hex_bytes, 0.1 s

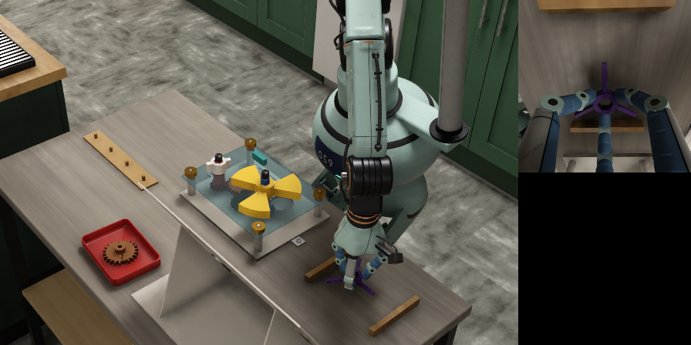R 208 1095 1051, 0 100 1, -99 0 -16, 29, tips 0 -22 146, 20 11 146, -20 11 146. Base. Camera 1115, 1 63 78, 100 -2 0

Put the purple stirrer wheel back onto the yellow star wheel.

75586577E800800800E74800800800800800800800800800800800800
